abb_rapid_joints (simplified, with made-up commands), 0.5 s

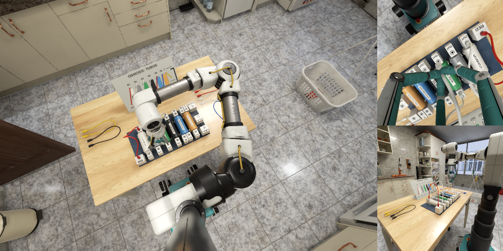R joints 95 29 -86 121 -84 93 -114, 331 -10 269, 0 0 -100, 89 45 0, 0, tips 0 -3 199, 9 2 200, -5 4 200. Torso joints 382. Base. Camera 46 -30 1121, 32 -16 -93, -44 -90 0
MoveAbsJ [95.0,29.1,-85.8,121.2,-84.1,93.4,-114.2], v10, fine, tool0;
g_MoveTo 0.0;
Set_thumb [0.0,-3.1,199.3];
Set_index [9.1,1.9,200.2];
Set_middle [-4.6,4.2,200.4];
Set_torso [382.4];
Set_base [0.0,0.0,0.0];

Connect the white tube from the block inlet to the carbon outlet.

MoveAbsJ [92.3,28.9,-88.0,121.3,-88.0,91.7,-114.2], v50, fine, tool0;
g_MoveTo 24.0;
Set_thumb [0.0,14.6,191.6];
Set_index [-15.9,-9.0,188.7];
Set_middle [19.7,-11.3,187.8];
Set_base [0.1,0.0,0.0];
